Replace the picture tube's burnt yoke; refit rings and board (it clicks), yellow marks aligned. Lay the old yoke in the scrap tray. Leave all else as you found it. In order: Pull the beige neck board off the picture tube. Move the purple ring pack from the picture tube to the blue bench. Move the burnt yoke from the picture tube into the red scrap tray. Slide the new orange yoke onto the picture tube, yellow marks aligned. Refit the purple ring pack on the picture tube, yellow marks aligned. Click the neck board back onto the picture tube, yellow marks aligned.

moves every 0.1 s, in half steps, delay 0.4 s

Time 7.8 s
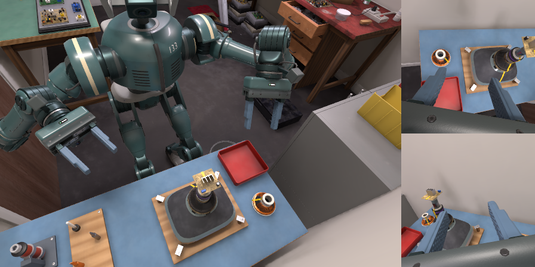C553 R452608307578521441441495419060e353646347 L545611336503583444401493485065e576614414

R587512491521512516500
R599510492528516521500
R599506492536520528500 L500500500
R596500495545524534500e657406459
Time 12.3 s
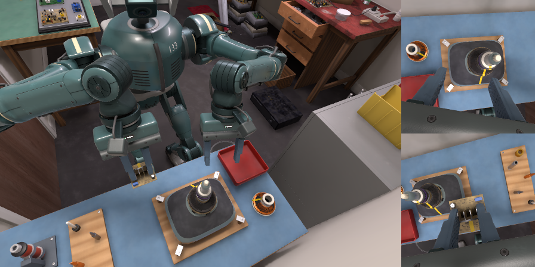C553 R468611301515594470410500457027e393588322 L516622314505592462401500488065e556599392

R492500500 L500544482500504500500
L500522492
L500506498
hold
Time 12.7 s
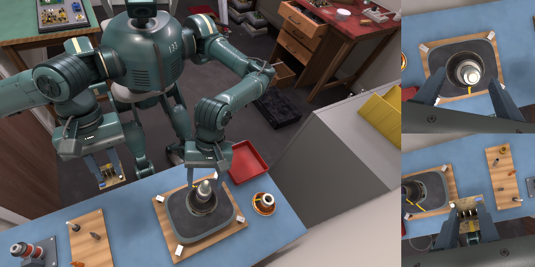C553 R453611300515594470410500457027e379592325 L508638304501593464400500498065e548606385

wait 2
L502500500500500500460
L502500500500500500460
L502500500500500500460
L500500500500500500460
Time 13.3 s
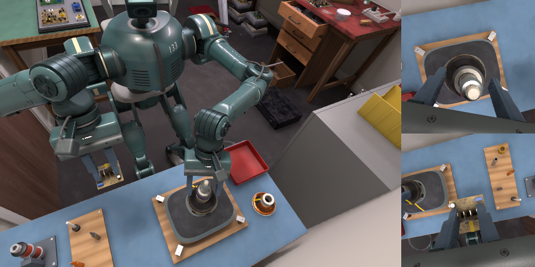C553 R453611300515594470410500457027e378592325 L508642303500593464400500499065e547609384

L500500500500500500460
L500496500500500500490
L500474500500500500490
L498450500500500500490
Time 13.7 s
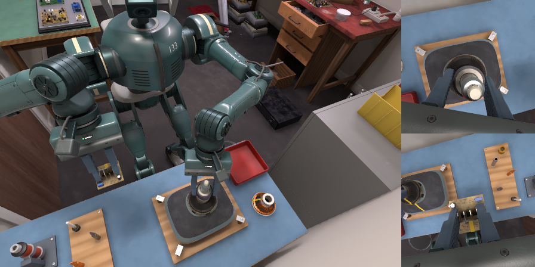C553 R453611300515594470410500457027e378592325 L508642303500593464400500499042e547609384

L498430500
L500422500
L501430504500498500500
L501448513
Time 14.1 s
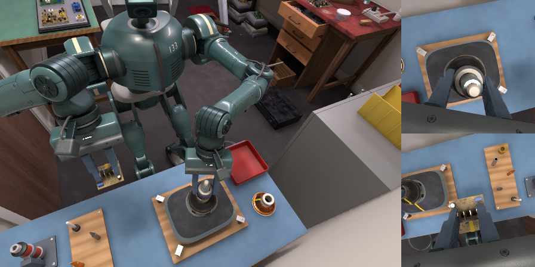C553 R453611300515594470410500457027e378592325 L508638303500593464400500499041e547607384

L501480527
L504512542
L507544555500498500500
L506568565
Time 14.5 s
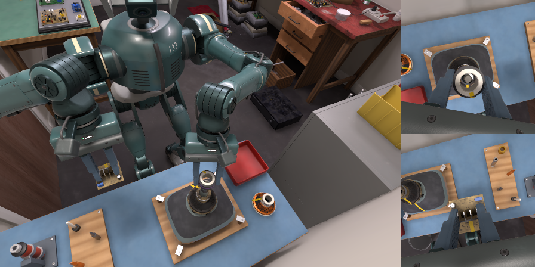C553 R453611300515594470410500457027e378592325 L508623303501593464400500499041e544599384

L506580567
L505584563502498500500
L505586561
L504588559
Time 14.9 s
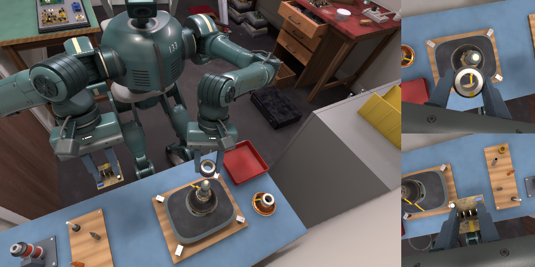C553 R453611300515594470410500457027e378592325 L509628313501593464400500498041e551600388

L504588557
L505588553500498500500
L503592552
L504592549
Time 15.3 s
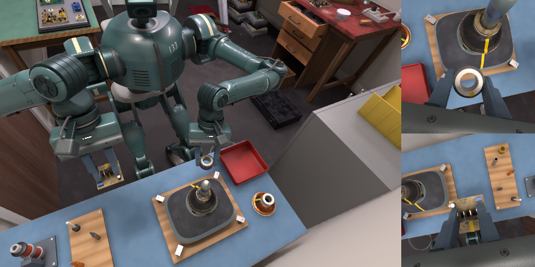C553 R453611300515594470410500457027e378592325 L510646327501593464400500497041e562611396

L503592544
L504594540502498500500
L503584530
L501572519
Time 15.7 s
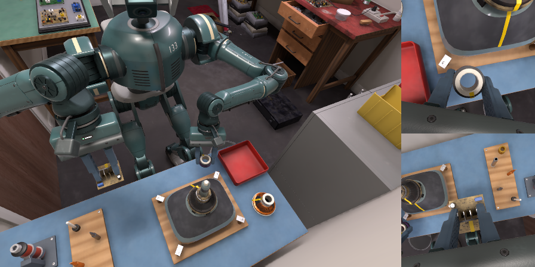C553 R453611300515594470410500457027e378592325 L511666339501593464400500496041e569622404

L500550508
L500532502
L500514500
hold
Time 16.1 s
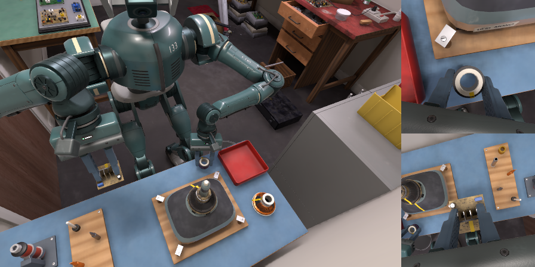C553 R453611300515594470410500457027e378592325 L512685347502594465400500495041e571633410

hold
L500504500500500500524
L500502500
L498500500
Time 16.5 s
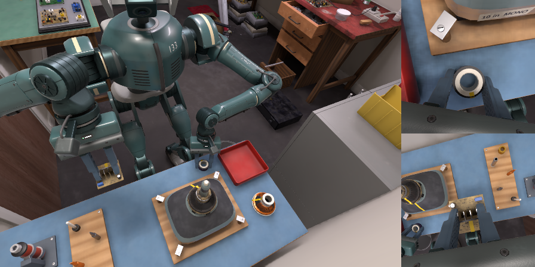C553 R453611300515594470410500457027e378592325 L512690347502593464400500495041e571636412

L496498501
L499480506
L500454508
L500432494
L497420472498502500500
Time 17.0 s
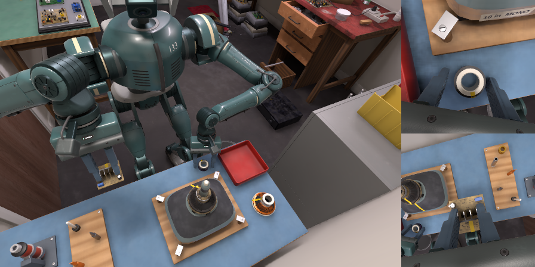C553 R453611300515594470410500457027e378592325 L512690347502593464400500495062e571636412

L496420451e488454464
L495422437496502499500e482452458
L494426426
L493430420496502501500
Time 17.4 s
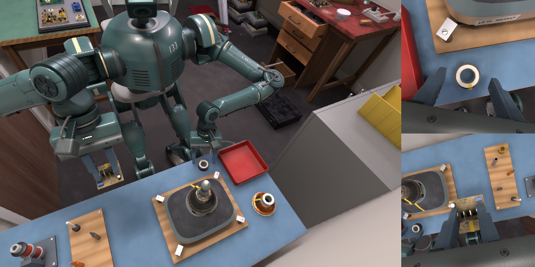C553 R453611300515594470410500457027e378592325 L511681348502593464400500495065e572632411

L494436418
L494440416496502499500
L495442414496502499500
R500500500 L495446414496502499500
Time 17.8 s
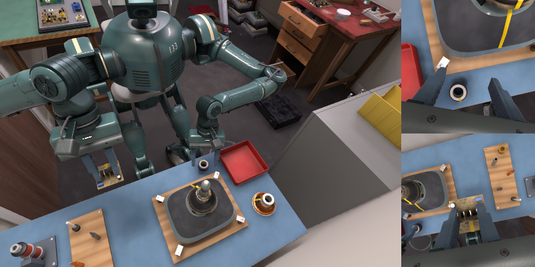C553 R453611300515594470410500457027e378592325 L510664335502592462400500496065e568623402

L495458429496502499500
L497472446
L499496465496500501500
L499514479
